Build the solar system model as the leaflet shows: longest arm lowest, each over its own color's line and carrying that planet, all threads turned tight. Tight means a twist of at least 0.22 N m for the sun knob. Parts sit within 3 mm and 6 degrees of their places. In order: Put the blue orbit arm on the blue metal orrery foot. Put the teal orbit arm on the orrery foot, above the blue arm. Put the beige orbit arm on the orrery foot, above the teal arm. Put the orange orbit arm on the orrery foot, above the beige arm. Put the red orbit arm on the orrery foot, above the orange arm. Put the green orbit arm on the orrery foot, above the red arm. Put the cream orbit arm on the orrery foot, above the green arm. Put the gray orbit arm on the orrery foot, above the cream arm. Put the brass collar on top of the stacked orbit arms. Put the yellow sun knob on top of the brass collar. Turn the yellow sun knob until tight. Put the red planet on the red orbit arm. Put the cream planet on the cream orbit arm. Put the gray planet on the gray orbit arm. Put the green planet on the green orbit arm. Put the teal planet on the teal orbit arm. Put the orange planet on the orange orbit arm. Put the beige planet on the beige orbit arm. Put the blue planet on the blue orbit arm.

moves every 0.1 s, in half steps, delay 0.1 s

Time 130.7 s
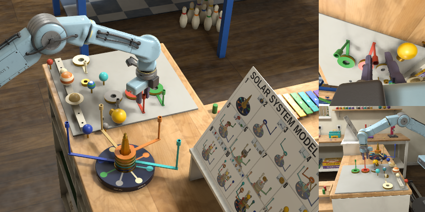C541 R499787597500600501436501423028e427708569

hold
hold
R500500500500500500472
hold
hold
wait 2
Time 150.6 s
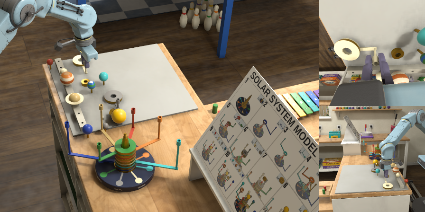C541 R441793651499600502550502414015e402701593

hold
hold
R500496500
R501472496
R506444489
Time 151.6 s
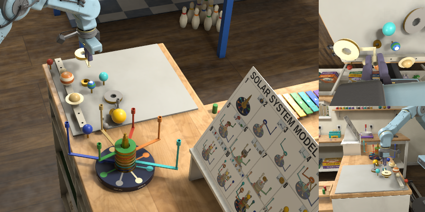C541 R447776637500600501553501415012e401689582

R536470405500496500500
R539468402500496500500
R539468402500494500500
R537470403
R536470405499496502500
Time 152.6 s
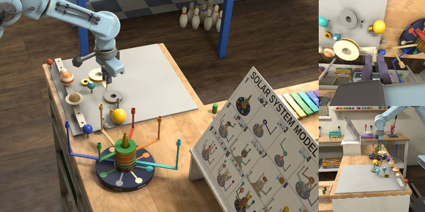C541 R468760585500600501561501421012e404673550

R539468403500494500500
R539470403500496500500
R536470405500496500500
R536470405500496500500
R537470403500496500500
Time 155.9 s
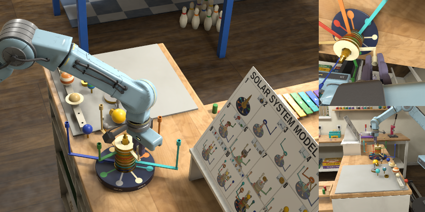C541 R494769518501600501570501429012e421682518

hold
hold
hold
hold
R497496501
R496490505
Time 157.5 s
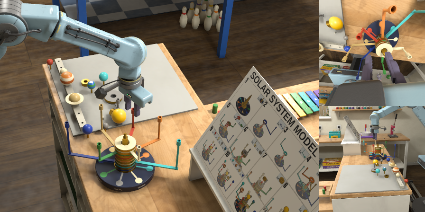C541 R486755549500600501568501427028e412675532

R475516606500502500500
R476516608500502500500
R476516608500504500500
R475518610
R476526604500502500500
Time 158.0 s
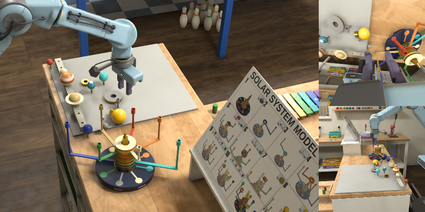C541 R479760579500600501566501425028e411677546

R478540598
R480562584500502500500
R485584565e524540540
R490590539
R493584519
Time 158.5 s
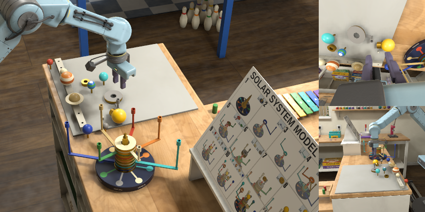C541 R474776601500600501565501424028e414685560

R496556505
R500526500
hold
R500500500
hold
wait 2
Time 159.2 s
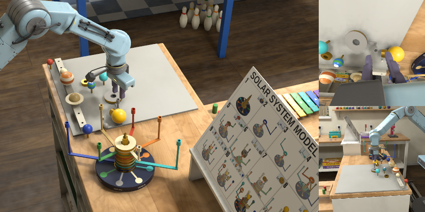C541 R473786603500600501565501424028e418690563

R500516500
R500534500500502500500
R501540498
R501534498
R501528498
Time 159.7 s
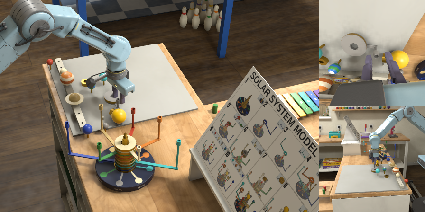C541 R474793602500600501564501424028e420693564

R503520497
R501510496
R501504498
hold
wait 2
R500500500500500500472
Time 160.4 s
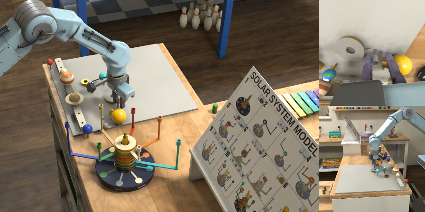C541 R474796602500600501564501424028e421695564

hold
hold
hold
hold
hold
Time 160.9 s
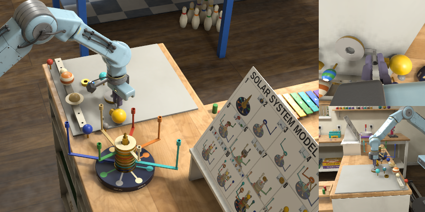C541 R474796602500600501564501423012e421695564

R500482500
R501452498
R503424486500502500500
R503408467500506500500
R505412444500512500500
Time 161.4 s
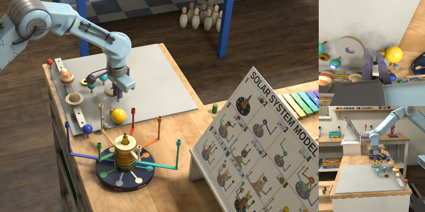C541 R474787601500600501564501423012e419690562

R508422424500514500500
R508438412500516500500
R509450403500518500500
R509454399500518500500
R510456400499518502500
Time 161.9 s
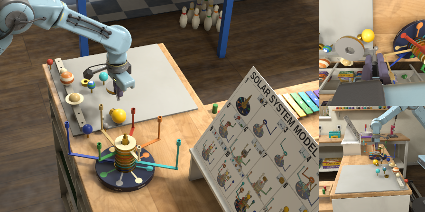C541 R476767577501600501552500414012e411677549

R510456395499520502500
R509456397500520500500
R509454397500520500500
R509454397500520500500
R512456396500518500500
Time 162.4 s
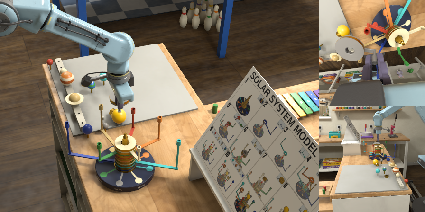C541 R479754550500600501535501406012e406671536

R509456397500518500500
R509470399500520500500
R510496402500518500500
R508528424500514500500
R504554459500508500500
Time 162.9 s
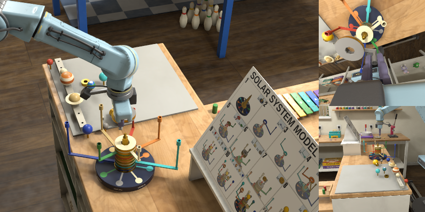C541 R482748522501600501519501402012e405669526

R502550488
R501526498
hold
hold
hold
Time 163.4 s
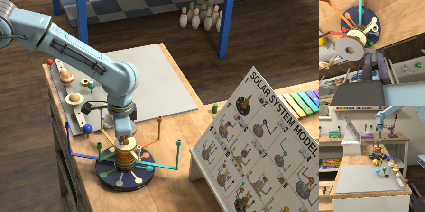C541 R482756519501600501516501401012e408671524

hold
R500518500
R500538500
R501542498
R500534500
R500526500
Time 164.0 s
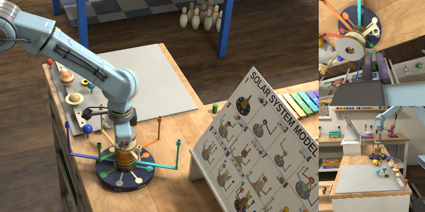C541 R482763519501600501516501401012e411673524

R500520500
R498516499
R500516500
R500512500
hold
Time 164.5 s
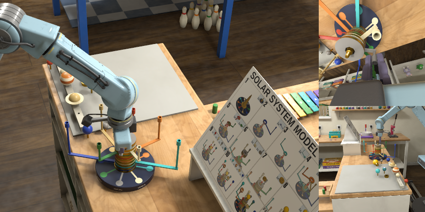C541 R482768519501600501516501401012e413675524

hold
hold
hold
R500500500500500500532
hold
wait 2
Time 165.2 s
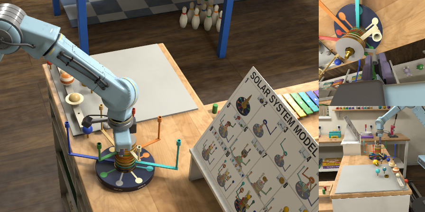C541 R482769519501600501516501401022e413675523

hold
hold
R499498502
R500494506
R499478508
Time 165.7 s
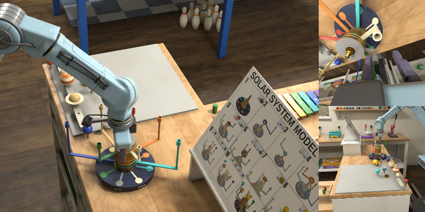C541 R482768519501600501516501401044e413675524

R499454504
R493442519500502500500
R485450554500506500500
R476470585500510500500
R470490596500512500500
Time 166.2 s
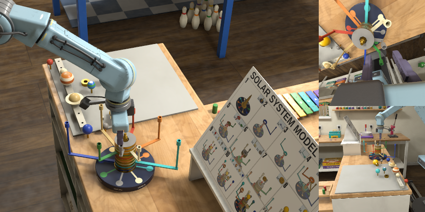C541 R480757528501600501513501401044e407670527

R468502601499514502500
R469506604499512502500
R470504602500512500500
R469504604500512500500
R469504604500512500500
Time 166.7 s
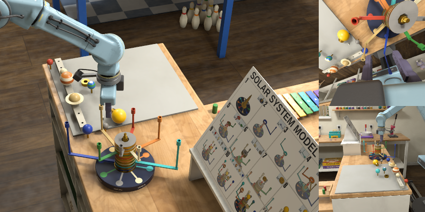C541 R471757555500600501501501400044e401668538

R471506600500512500500
R470504602500514500500
R469504604500514500500
R470504602502512501500
R468506601502512501500
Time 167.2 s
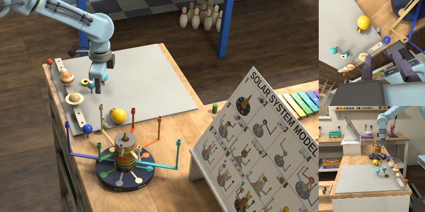C541 R463758580500600500490500401044e398669551

R469506604500512500500
R470504602500512500500
R469506604500512500500
R469510604500512500500
R471518598501512498500
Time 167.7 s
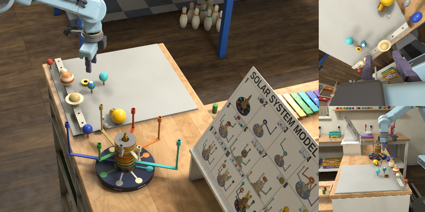C541 R454760611500600500477500403044e395673565

R471532594502512501500
R473550586502510501500
R477570575500508500500
R482584555500506500500
R488596538502504501500
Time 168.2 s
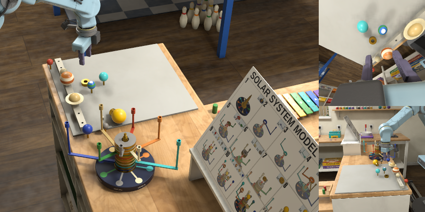C541 R446773634499600500468500405044e395684581

R494594521
R497580508
R497558501
R500526500
hold
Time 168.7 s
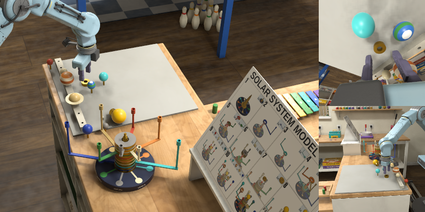C541 R445794638499600501467501406044e399695590

hold
hold
hold
R499520497501502498500
R499538496
R499542496
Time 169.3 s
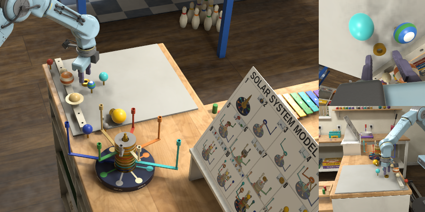C541 R445796638500600501466501406044e400696590

R499530496
R499518497
hold
hold
hold
hold
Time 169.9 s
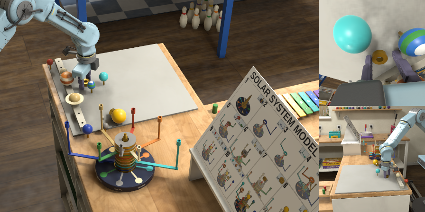C541 R445802637500600502466502406044e401699592

R500500500498500499460
R500500500498500499460
R500500500500500500460
hold
hold
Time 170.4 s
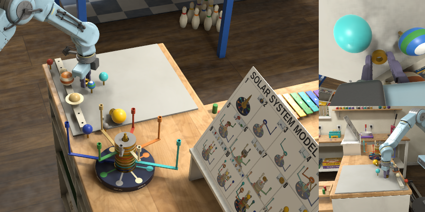C541 R445802637500600501466501406031e401699592

hold
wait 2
R500494500
R501470498
R502440494
R507416486
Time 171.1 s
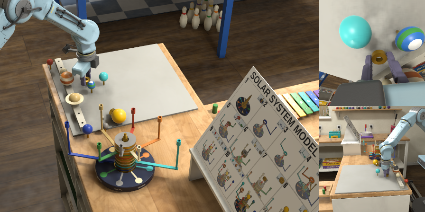C541 R445798637500600501466501406031e400698591

R511406474500498500500
R518412455
R523418440500498500500
R531436426499496502500
R535450415
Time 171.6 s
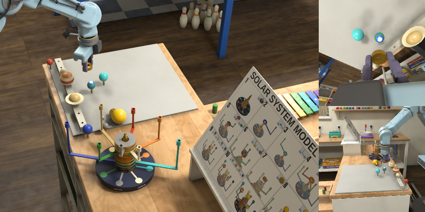C541 R450775626501600502468502405031e397684580

R535464408500496500500
R535472408498494499500
R536474407498494499500
R538474405500496500500
R536474405500496500500
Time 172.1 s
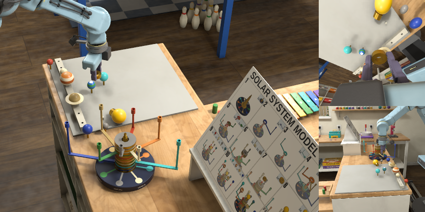C541 R459766601501600501472501404031e399675565

R536474405500496500500
R536474405500496500500
R539474403497496501500
R539474403497494501500
R536474407500494500500
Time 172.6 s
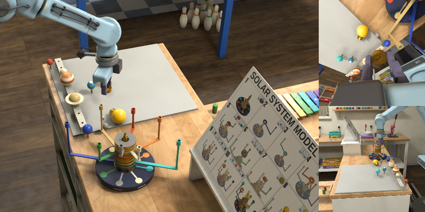C541 R470759575500600500476501403031e401671551

R536474407500496500500
R538476405500496500500
R538476405500496500500
R536482405500496500500
R534506412500496500500
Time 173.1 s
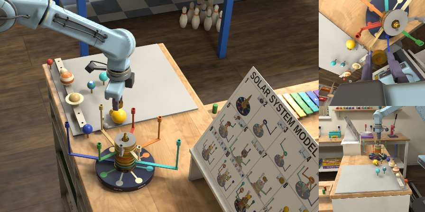C541 R480752549501600501481501402031e405670540

R529534425500496500500
R519554452
R507558479
R501538496
R500512500
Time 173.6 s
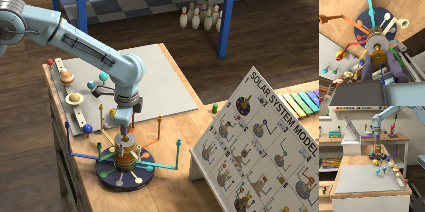C541 R486763535500600501483501401031e412675533

hold
hold
hold
hold
R500514500
R499528502501498498500
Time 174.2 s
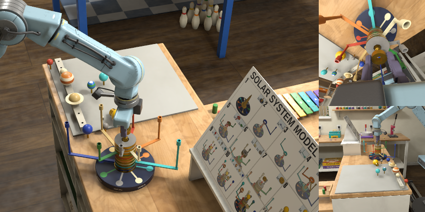C541 R486763535501600501483501401031e413675533

R499530502
R500522500
R500518500
R500514500
R500510500
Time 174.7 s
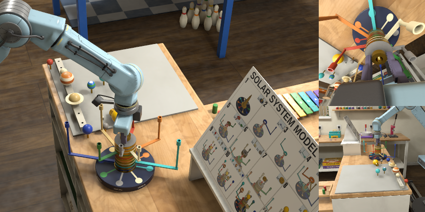C541 R486770535501600501484501401031e415677534

hold
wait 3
R500500500500500500512
hold
hold
hold
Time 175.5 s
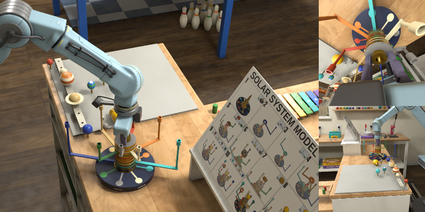C541 R486771535501600501484501401039e416677534

R499496502
R500492506
R502474507
R502452505
R503442514496510505500
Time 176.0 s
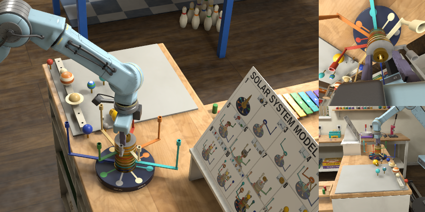C541 R486768536501600501484501401043e415677534

R508452532491526514500
R511474553488538521500
R512490562489544526500
R512500566491546526500
R513504571492546529500
